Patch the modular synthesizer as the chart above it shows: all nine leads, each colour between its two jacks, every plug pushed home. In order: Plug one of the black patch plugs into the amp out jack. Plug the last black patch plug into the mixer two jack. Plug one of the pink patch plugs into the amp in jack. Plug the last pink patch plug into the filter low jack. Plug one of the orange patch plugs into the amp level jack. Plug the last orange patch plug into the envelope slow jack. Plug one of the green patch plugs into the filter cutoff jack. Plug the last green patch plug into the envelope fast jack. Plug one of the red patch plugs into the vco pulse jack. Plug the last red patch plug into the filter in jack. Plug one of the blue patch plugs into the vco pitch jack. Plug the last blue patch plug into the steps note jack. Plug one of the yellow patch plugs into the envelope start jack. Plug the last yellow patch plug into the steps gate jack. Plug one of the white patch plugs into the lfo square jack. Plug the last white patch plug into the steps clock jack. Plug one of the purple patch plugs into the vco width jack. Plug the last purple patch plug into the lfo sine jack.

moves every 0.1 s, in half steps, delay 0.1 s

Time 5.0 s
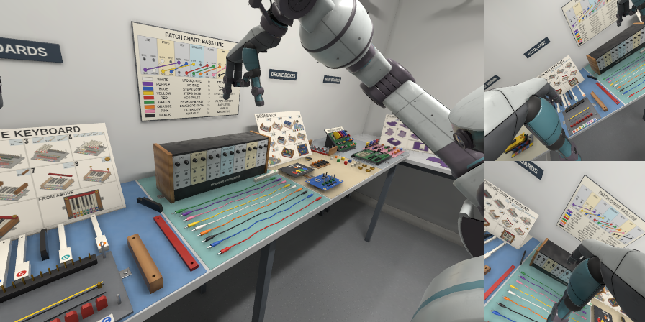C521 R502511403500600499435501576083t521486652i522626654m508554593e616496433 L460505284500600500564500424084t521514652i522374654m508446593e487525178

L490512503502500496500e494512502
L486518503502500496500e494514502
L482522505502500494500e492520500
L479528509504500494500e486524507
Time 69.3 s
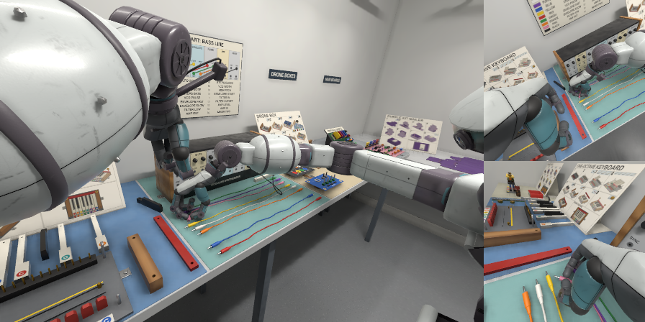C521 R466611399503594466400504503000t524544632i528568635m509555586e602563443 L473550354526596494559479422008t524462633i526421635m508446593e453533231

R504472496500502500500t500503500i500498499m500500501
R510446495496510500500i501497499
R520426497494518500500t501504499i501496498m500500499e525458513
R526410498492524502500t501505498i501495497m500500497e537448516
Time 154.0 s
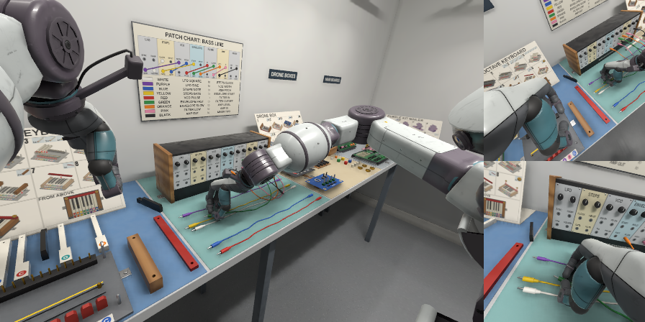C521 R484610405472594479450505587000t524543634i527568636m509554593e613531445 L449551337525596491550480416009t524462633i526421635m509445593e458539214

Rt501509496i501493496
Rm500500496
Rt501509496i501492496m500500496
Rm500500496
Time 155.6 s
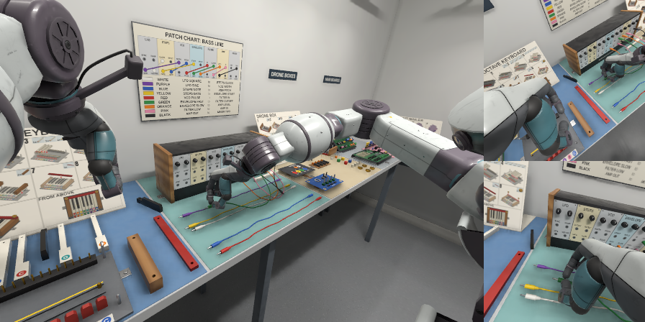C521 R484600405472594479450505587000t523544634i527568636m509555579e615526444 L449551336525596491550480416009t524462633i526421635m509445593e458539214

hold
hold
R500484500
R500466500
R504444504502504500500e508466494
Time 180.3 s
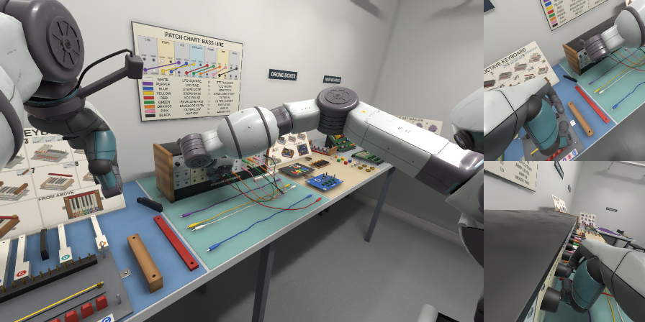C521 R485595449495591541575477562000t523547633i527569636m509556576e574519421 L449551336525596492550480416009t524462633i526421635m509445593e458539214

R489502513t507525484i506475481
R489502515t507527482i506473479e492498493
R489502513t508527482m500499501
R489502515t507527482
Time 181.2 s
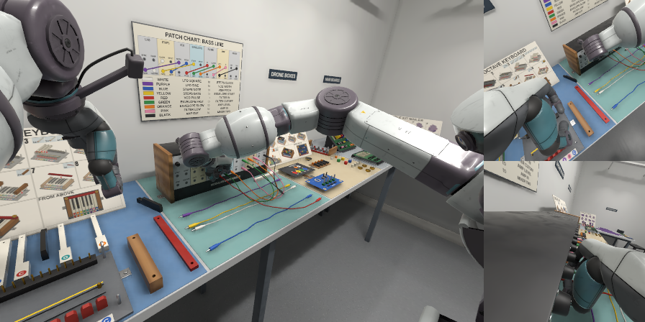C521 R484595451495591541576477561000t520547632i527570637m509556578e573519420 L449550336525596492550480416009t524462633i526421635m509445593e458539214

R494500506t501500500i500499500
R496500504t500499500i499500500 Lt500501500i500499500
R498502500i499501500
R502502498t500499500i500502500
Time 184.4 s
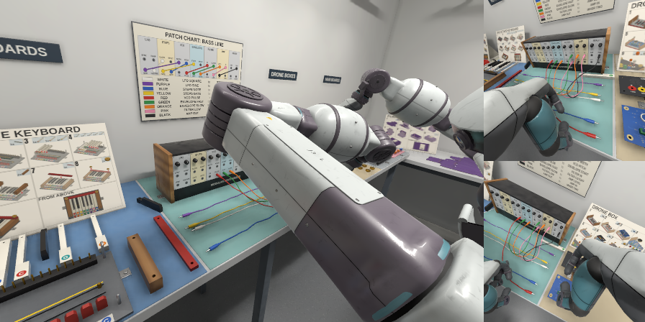C521 R597551463500596473433520571007t524538633i526578635m509554592e717539429 L578588429509594532599496484010t524463633i526420635m509445593e500518357

L538562526e531580540
L525548519
L512524507
hold
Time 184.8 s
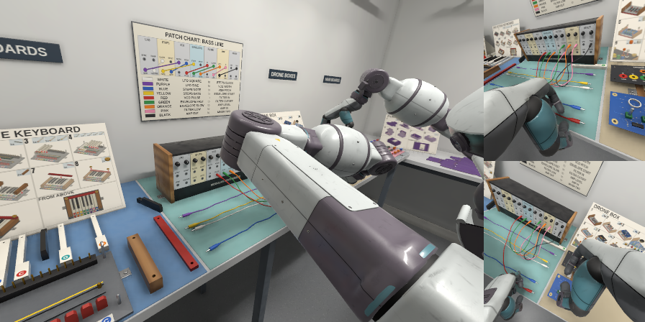C521 R598552463502596473432521570007t524538633i526578635m509554592e716540430 L587601435508594532599496485010t524463633i526420635m509445593e509532367

hold
R500500500
L499506510502498500500e502516504
L500516526502492500500e507546512
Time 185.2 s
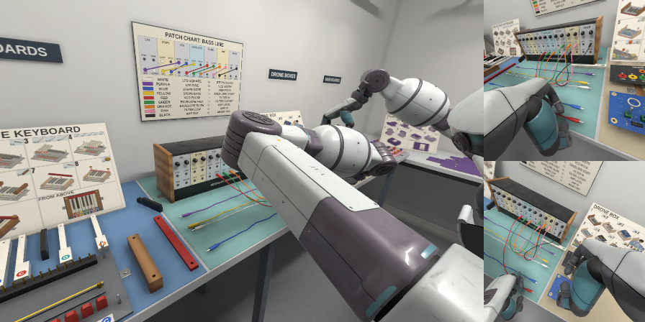C521 R598551463502596473432521570007t524538633i526578635m509554592e716539430 L587602435509594533599496485010t524463633i526420635m509445593e509532367

L500526532500490498500e513556515
L499534524500494500500e511542511
L499530514e504530506
L500528504502498500500e498534502
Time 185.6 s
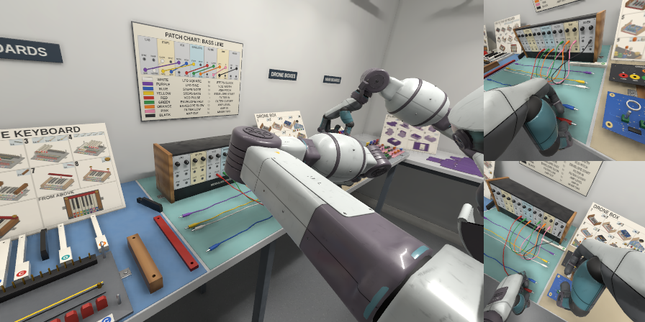C521 R598551463502596473432521570007t524538633i526578635m509554592e717539429 L587606441508594533599496490010t524463633i526420635m509445593e511541369

L500520500e496532500
L500510500e498516500
Le502506502
hold
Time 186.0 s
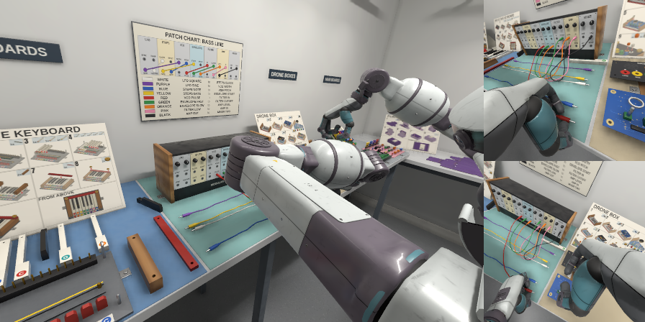C521 R598551463502596473432521570007t524538633i526578635m509554592e717539429 L587610441507594534599496490010t524463633i526420635m509445593e511546370

hold
L500502500
L500504500498502500500
L500506500
L500500500500500500500
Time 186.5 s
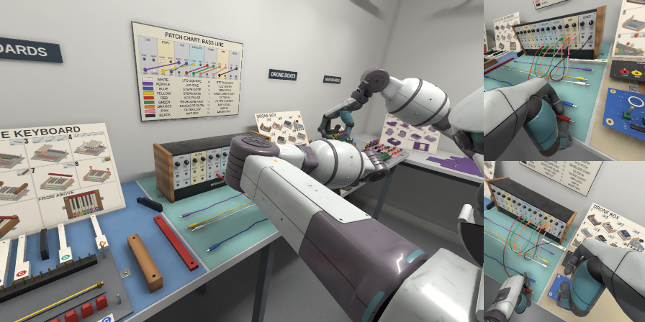C521 R598551463502596473432521570007t524538633i526578635m509554592e717539429 L587610441507594534599496490010t524463633i526420635m509445593e511546370

hold
Li499499501
hold
Li500499500
hold
Lt500498500i500502500
L500500500498502500500t500495500i500505500
hold
L502500500500500500500i500505500
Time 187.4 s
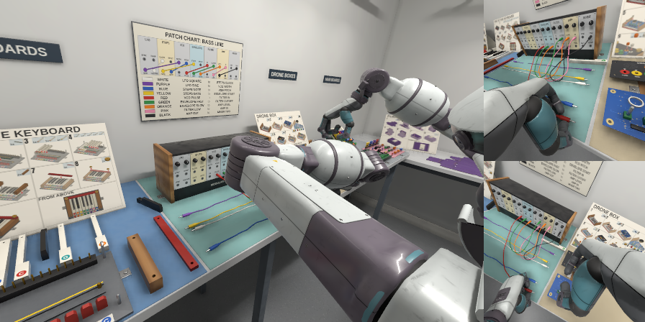C521 R598551463502596473432521570007t524538633i526578635m509554592e717539429 L587610441507594533599496490008t524461633i526422635m509445593e511546370

Lt500498500i500505500
L500502500t500498500i500505500
Lt500497500i500505500
Lt501500500i500499500
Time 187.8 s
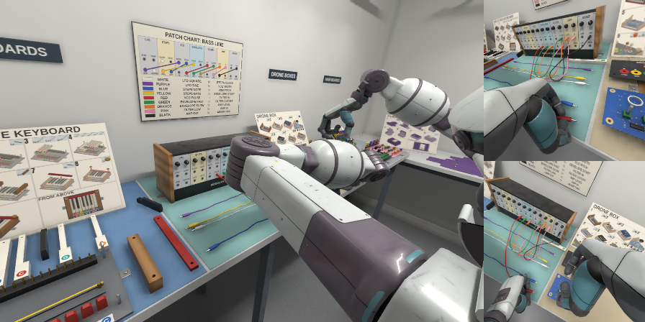C521 R598551463502596473432521570007t524538633i526578635m509554592e717539429 L587610441507594533599496490001t524458633i527428635m509445593e511546370

L500504500t500499499i500502499m500500499
Lt501496497i501504497m500501496
Lt501492497i502508497
Lm500500496
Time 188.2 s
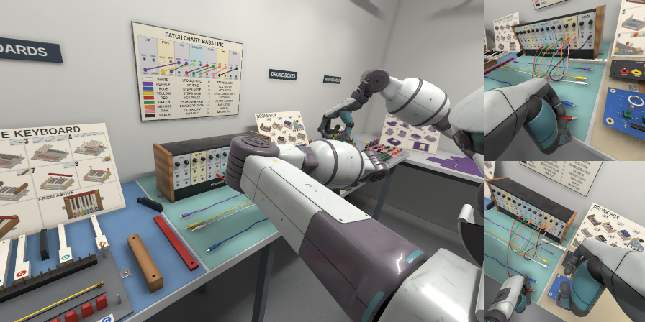C521 R598551463502596473432521570007t524538633i526578635m509554592e717539429 L587611441507594533599496490000t524457633i527430635m509445592e511547370

Lt500496499i500504499m500500496
Lt500496498i500504498m500500496
Lt500495498i500505498m500500496
Lt501494497i501506497m500500496
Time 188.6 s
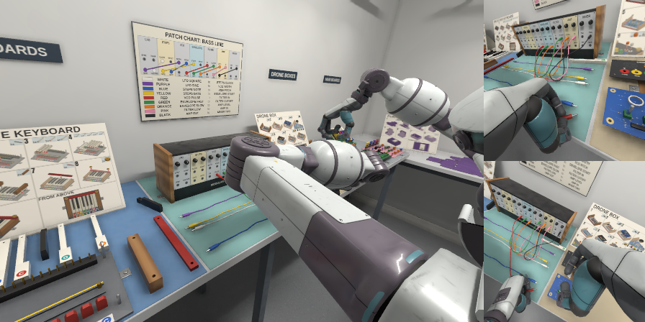C521 R598551463502596473432521570007t524538633i526578635m509554592e717539429 L587611441507594533599496490000t525455632i528432634m509446586e511547370

Lm500500496
Lt501493498i502507497m500500496
Li501507497m500499497
hold
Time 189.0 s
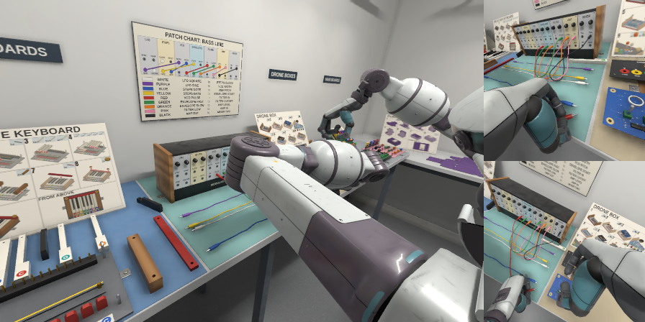C521 R598551463502596473432521570007t524538633i526578635m509554592e717539429 L587611441507594533599496490000t525455632i528432635m509446581e511547370

L500504502
L500502502t501491496i502508496m500499500
L500490500i502509495
L500474500t501490496
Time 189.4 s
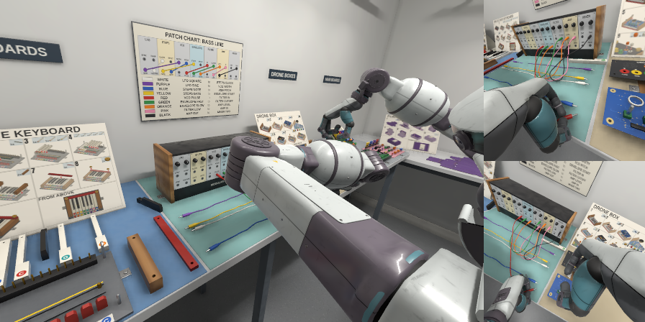C521 R598551463502596473432521570007t524538633i526578635m509554592e717539429 L587611441507594534599496490000t525455633i527432635m509445579e511547370

L498454500t501492496i501508495m500500499
L490438499500496500500t500496498i500505497e492466493
L466422494500486496500t500497498i500504498e479438481
L439414488500476492500i501504498e464410466
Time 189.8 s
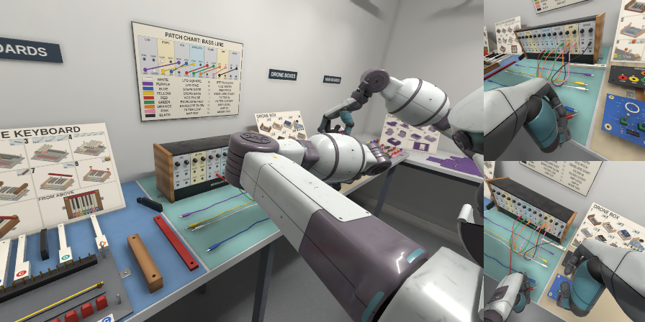C521 R598551463502596473432521570007t524538633i526578635m509554592e717539429 L587604441507594533599496490000t525455633i528432635m509444579e510543369

L419410483499470488500t501496498e455392451
L405412484499464486500t501494498i501506497e456376439
L391426491501460484500t501493497e458380430
L382446499501460484500t501492497i501508496e448432435
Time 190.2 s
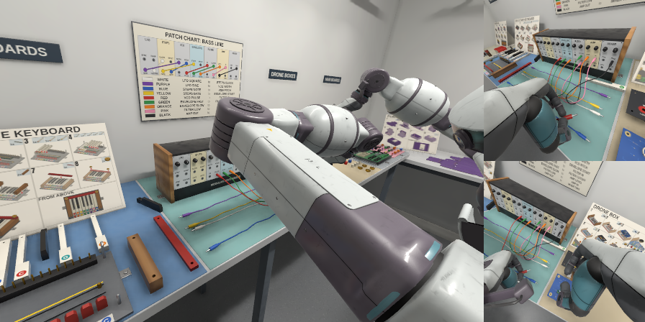C521 R598551463502596473432521570007t524538633i526578635m509554592e717539429 L571584438507593536599488511000t524455633i528432635m509444578e502521360

L375474514503460484500t501494497i502507496e443484447
L369502524503460486500i501506497
L371524528503462488500i501507496
L376530532505466490500t501493496
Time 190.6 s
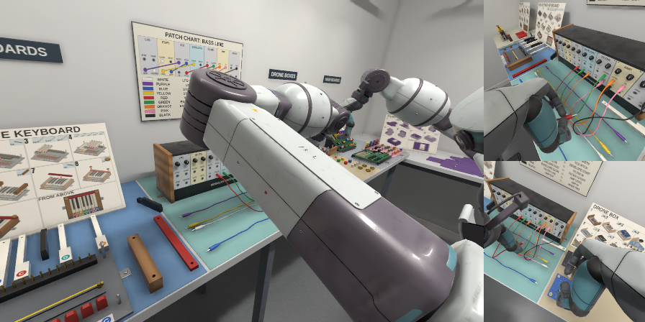C521 R598551463502596473432521570007t524538633i526578635m509554592e717539429 L549577439507592539591478535000t525455633i528432635m509444578e490514348

L390530537506470492500t501491496i502509495
L404526544506474494500t501490495i502510494
L425522549506480496500
L441518550504486498500
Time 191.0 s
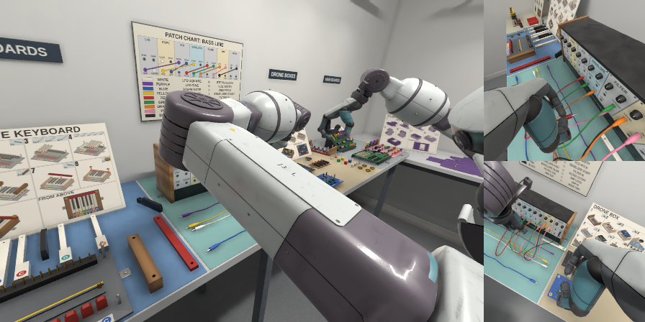C521 R598551463502596473432521570007t524538633i526578635m509554592e717539429 L522583448505590544577469555000t525455633i528432635m509444578e483523345

L455514547504492500500
L466510540504494500500e513510517
L483506525e508500507
hold
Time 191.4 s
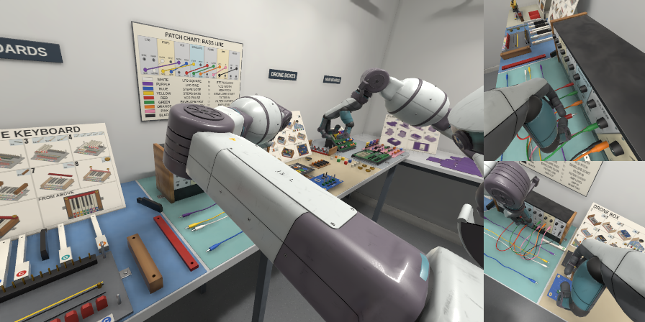C521 R598551463502596473432521570007t524538633i526578635m509554592e717539429 L512586457503589546572466560000t525455633i527432635m509444578e484528347

Lt501492496i502508495
Lt500496498i501505497
Lt500497499i501504498
L498500500
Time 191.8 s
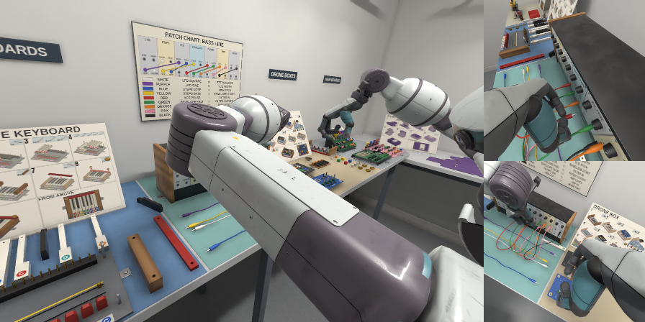C521 R598551463502596473432521570007t524538633i526578635m509554592e717539429 L511586459503588547572466561000t525455633i528432635m509444578e485527348

L498500502
L493498508496500498500
L487498515494500494500
L485498517
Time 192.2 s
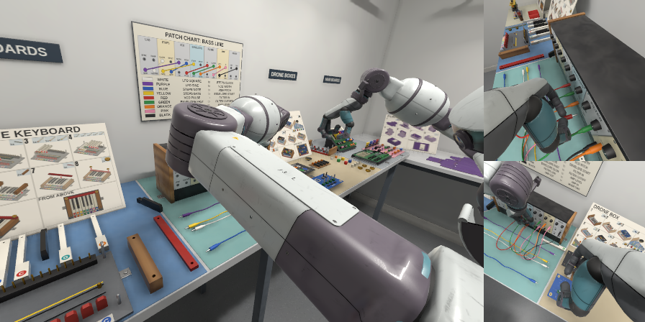C521 R598551463502596473432521570007t524538633i526578635m509554592e717539429 L510586459503589546572466561000t524455633i528432635m509444578e485527348

L487500515498500498500
L491500513
L493500508
L494500506500500500500
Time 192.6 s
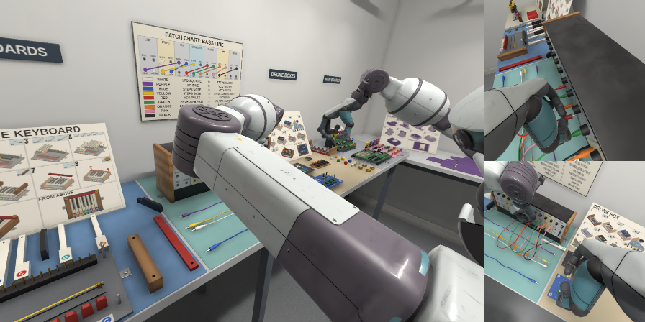C521 R598551463502596473432521570007t524538633i526578635m509554592e717539429 L508586462505590544571466562000t524455633i528432635m509444578e487528350

L496500504
hold
L498500502
hold
